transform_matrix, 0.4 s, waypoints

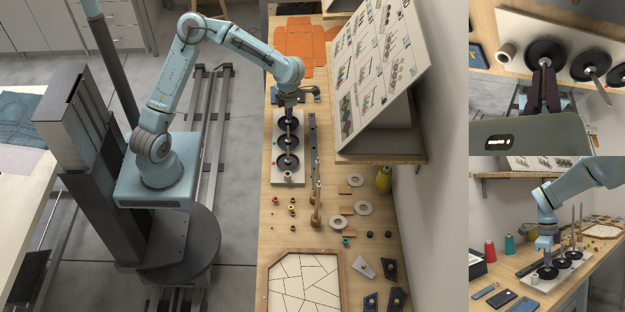R 529 124 75, 0 1 -100, 43 -90 -1, 7. Base. Camera 535 -960 1169, -13 63 -77, 99 8 -10
matrix: 0.904 0.427 0.003 0.529 0.427 -0.904 0.007 0.124 0.005 -0.005 -1.000 0.075; gripper: 0.007
base: 0.000 0.000 0.000

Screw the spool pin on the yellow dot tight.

matrix: 0.933 -0.360 0.003 0.525 -0.360 -0.933 0.011 0.124 -0.001 -0.011 -1.000 0.073; gripper: 0.000
